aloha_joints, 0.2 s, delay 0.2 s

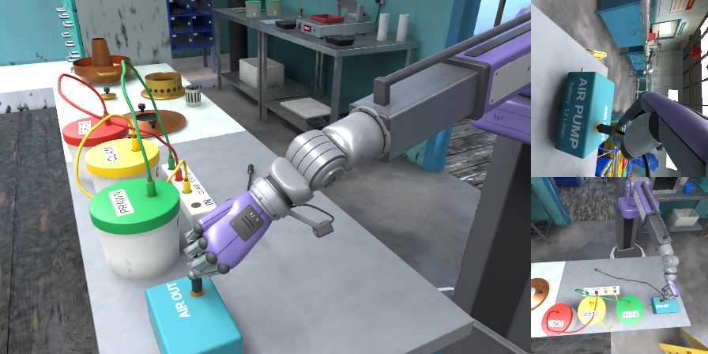R joints 2 80 188 -23 -27 -31, 870 -87 114, 35 -62 -70, 88 48 1, 0, tips 15 40 121, 17 57 121, 7 33 70, -8 29 64, -17 31 56. Torso joints 697. Base. Camera 1084 356 521, -53 -70 -47, -80 60 0
[0.039, 1.402, 0.188, -0.401, -0.466, -0.548, 0.00, 0.015, 0.040, 0.121, 0.017, 0.057, 0.121, 0.007, 0.033, 0.070, -0.008, 0.029, 0.064, -0.017, 0.031, 0.056, 0.697, 0.000, 0.000, 0.000]

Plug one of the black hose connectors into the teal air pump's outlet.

[0.041, 1.395, 0.191, -0.392, -0.466, -0.554, 0.00, 0.020, 0.069, 0.105, 0.023, 0.026, 0.106, 0.007, 0.033, 0.070, -0.008, 0.029, 0.063, -0.017, 0.031, 0.057, 0.697, 0.000, 0.000, 0.000]
